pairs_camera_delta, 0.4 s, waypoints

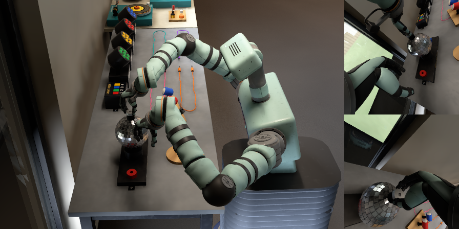R -160 -11 1608, 4 82 58, -75 -36 56, 22, tips 10 22 104, 21 55 105, 7 59 105. L -87 89 1437, 1 82 58, 79 34 -50, 44, tips 13 -11 104, 20 -67 106, 5 -68 105. Base. Camera 1149, -1 -82 -57

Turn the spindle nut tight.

R: position x=+1 y=-2 z=+1 rotation rx=+0.4 ry=+10.7 rz=+7.5 grip=-15 thumb thumb_x=+12 thumb_y=+33 thumb_z=-15 index index_x=-3 index_y=-14 index_z=-5 middle middle_x=-2 middle_y=-19 middle_z=-8 | L: position x=+1 y=-1 z=+1 rotation rx=-0.1 ry=+0.0 rz=+0.0 thumb thumb_x=+0 thumb_y=+0 thumb_z=+0 index index_x=+0 index_y=+0 index_z=+0 middle middle_x=+0 middle_y=+0 middle_z=+0 | base forward=+0 left=+0 turn_left=+0.0
